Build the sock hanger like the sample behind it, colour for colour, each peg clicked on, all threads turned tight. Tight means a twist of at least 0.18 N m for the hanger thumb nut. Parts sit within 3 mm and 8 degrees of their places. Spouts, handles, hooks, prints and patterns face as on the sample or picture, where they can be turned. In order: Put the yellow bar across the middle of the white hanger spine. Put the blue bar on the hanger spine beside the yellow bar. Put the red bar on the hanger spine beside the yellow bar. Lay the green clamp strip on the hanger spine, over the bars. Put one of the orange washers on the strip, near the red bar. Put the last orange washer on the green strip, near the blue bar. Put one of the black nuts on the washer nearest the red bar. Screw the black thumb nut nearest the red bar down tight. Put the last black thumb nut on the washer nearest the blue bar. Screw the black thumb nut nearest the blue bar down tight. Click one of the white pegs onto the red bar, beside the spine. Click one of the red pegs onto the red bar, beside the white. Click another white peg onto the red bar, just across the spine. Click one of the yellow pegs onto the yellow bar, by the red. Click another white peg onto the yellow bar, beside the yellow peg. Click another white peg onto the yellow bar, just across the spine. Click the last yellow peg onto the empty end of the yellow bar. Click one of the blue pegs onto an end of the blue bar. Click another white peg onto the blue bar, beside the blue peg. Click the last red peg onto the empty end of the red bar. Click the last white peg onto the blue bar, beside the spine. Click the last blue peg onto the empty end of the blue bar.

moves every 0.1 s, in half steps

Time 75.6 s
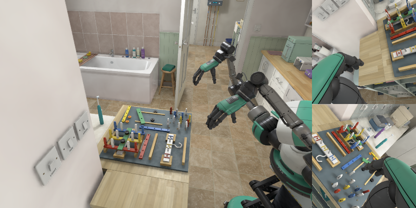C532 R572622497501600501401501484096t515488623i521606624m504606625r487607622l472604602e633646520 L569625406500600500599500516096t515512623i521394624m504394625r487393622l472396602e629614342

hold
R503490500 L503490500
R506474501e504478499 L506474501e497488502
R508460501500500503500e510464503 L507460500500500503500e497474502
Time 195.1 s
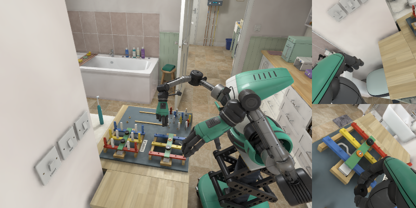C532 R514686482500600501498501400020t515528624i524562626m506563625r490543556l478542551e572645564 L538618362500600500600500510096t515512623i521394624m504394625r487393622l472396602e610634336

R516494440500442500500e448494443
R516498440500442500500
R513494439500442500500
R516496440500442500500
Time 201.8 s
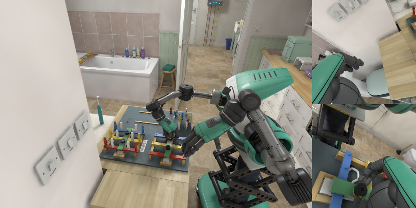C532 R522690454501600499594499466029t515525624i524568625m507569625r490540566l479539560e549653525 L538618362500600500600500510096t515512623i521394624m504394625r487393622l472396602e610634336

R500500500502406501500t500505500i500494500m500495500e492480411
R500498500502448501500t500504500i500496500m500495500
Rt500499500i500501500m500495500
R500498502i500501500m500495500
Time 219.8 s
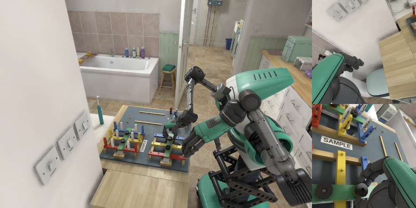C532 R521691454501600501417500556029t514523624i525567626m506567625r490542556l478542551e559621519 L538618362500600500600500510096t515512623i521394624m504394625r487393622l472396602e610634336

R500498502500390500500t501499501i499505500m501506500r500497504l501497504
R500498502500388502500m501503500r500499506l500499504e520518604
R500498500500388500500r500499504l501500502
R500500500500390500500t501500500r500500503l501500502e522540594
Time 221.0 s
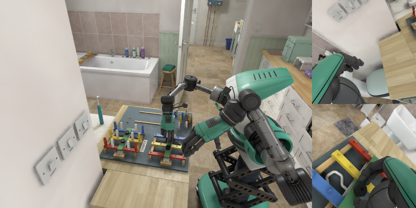C532 R521691454500600501511501401034t515523624i524571626m507571625r490540566l478540559e560648550 L538618362500600500600500510096t515512623i521394624m504394625r487393622l472396602e610634336

R500500500500390500500
R502500500500388500500e456518408
R502500500500388500500e462502400
R500500500500388500500t500502500i500497500m500498500e471490394
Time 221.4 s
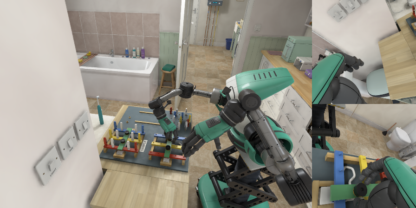C532 R521691454500600500580500440033t515523624i524571626m507571625r490540566l478540559e551653533 L538618362500600500600500510096t515512623i521394624m504394625r487393622l472396602e610634336

R500500500502388500500t500505500i500494500m500495500
R500498500502394501500t500505500e489486398
R502500500502430501500t500505500i500494500m500495500
R500498500504472501500t500499500i500494500m500495500
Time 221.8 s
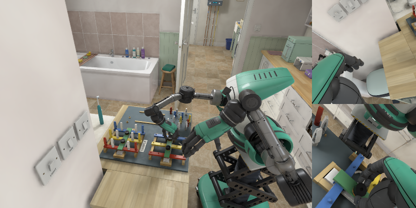C532 R521691454501600499600499498024t515527625i524565626m507565625r490540566l478540559e548651514 L538618362500600500600500510096t515512623i521394624m504394625r487393622l472396602e610634336

Rt500499500i500499500m500495500
Rm500495500
R499500502500506502500t500508498i499494498m499498498r500500499
R498500500500540502500t501514496i499491497m499495497r500500497l501500498
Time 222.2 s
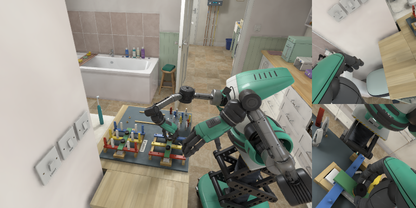C532 R521691454501600501600499497023t515526625i524564626m507563626r490540566l478540559e548651513 L538618362500600500600500510096t515512623i521394624m504394625r487393622l472396602e610634336

R498502500500582502500t501518495i498489497m499493496e506502575
R499502502500606500500t502518495i498489497m500491497r500500497l501500497
R500502502498608500500t502519495i498488497m500491497r500500497e523498608
R500502500498584500500i498488496r500500497l500500498
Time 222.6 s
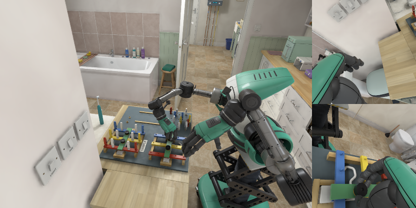C532 R521691454500600501576501435020t514528624i524563626m506563625r490540562l479540556e551651531 L538618362500600500600500510096t515512623i521394624m504394625r487393622l472396602e610634336

R500502500498556500500r500500497l500500498
R500504500500542500500t504519494r500500497l500500498
R500504500500538500500
R500504500500536500500t504520494r500501497l500501498
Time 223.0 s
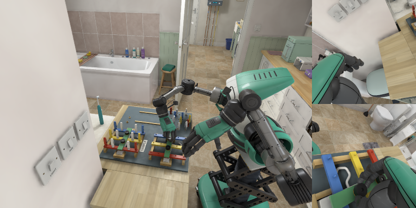C532 R521691454500600501546501411019t514528624i524562625m506562625r490540559l479540554e554651540 L538618362500600500600500510096t515512623i521394624m504394625r487393622l472396602e610634336

R500504502500540500500e517488533
R499504502500564500500
R500504502500590500500r499501499l500501498
R500504502498600500500e541454549
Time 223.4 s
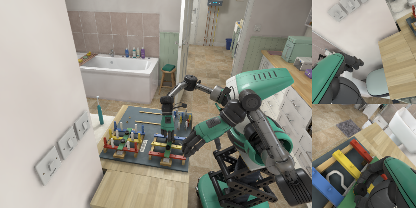C532 R521691454500600501495501400019t515528624i524563625m506562625r490541557l478541552e560647550 L538618362500600500600500510096t515512623i521394624m504394625r487393622l472396602e610634336

R500504502498596500500
R502504500500592500500r500502499e530436513
R502504500500592500500
R502504500500594500500
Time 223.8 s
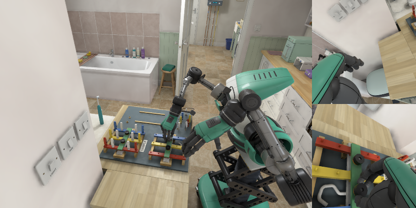C532 R521692454501600500433501426019t514528624i524562625m506562625r490543556l478542551e566635553 L538618362500600500600500510096t515512623i521394624m504394625r487393622l472396602e610634336

R502504500500598500500
R502504500500604502500e488448437
R501504498502608501500e483446416
R501504498502610500500
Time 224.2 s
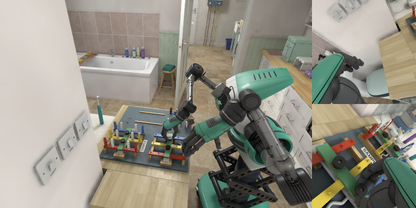C532 R521692455500600500402500483019t514528624i524562625m506562625r490543556l478542551e564624541 L538618362500600500600500510096t515512623i521394624m504394625r487393622l472396602e610634336

R501504498502610500500e479466394
R502504500502610500500t503515496i498491498m500494498
R502504500502612500500t501505499i499497499m500498499e484492395
R501504498502606500500t500499500i500501500m500501500
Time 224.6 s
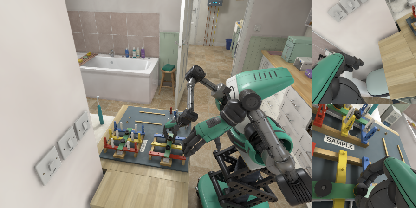C532 R521691455500600500426500567021t513528624i524563626m506563625r490543556l478542551e560620520 L538618362500600500600500510096t515512623i521394624m504394625r487393622l472396602e610634336

R501502498502572500500t500499500m500501500
R502498500502526500500t501498500i500502500m500501500
R502498500500466500500t501498500i500502500m500501500
R502496500500418500500t501495500i500507500m500505500r500499501l500499501e512488565
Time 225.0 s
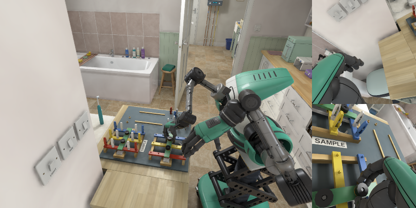C532 R521691454500600500433500575025t514525624i524566626m506566625r490543556l478542551e559621515 L538618362500600500600500510096t515512623i521394624m504394625r487393622l472396602e610634336

R500496502500394500500t501497500m500506500r500499502
R500498502500390502500i500504500r500498506l500499504e519506600
R500500500500388500500m500502500r500499504
R500500500500388500500i499500500r500497504l501499506e522534602
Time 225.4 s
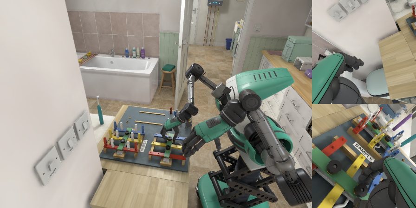C532 R521691454501600501400501494034t515522624i524571626m506572625r490541561l478540555e563622535 L538618362500600500600500510096t515512623i521394624m504394625r487393622l472396602e610634336

R500500500498392500500m500499500r500498503
R500500502498394500500r500499503l501499504
R499498502500400500500r500500502e509548553
R498498500500408500500r500500502
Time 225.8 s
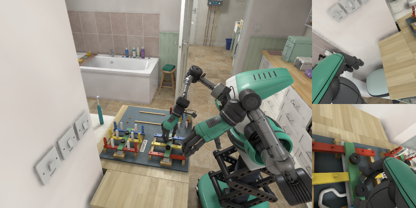C532 R521691454500600502432501427034t515522624i523571626m506571625r490539564l479539559e566632551 L538618362500600500600500510096t515512623i521394624m504394625r487393622l472396602e610634336

R498498499498410500500r500501501
R498500500498408499500r500501501e477576506
R499502502500404498500r500501501
R499502502500396498500
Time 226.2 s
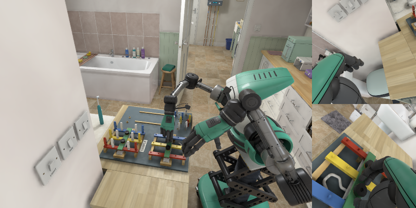C532 R521691454500600501495501400034t515522624i523571626m506571625r490540566l479539559e562645552 L538618362500600500600500510096t515512623i521394624m504394625r487393622l472396602e610634336

R500500500500390500500
R500500500500388500500
R500500500500388500500e458514407
R502500500502388500500
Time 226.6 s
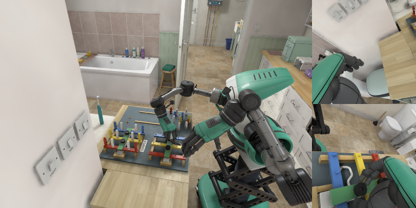C532 R521691454500600500569500428034t515522624i523571626m506571625r490540566l479539559e553652537 L538618362500600500600500510096t515512623i521394624m504394625r487393622l472396602e610634336

R502500500502388500500t500503500i500496500m500496500
R502502500502388500500t500505500i500494500m500495500e478494388
R500500500502400500500i500494500m500495500
R500498500504440501500t500504500i500494500m500495500
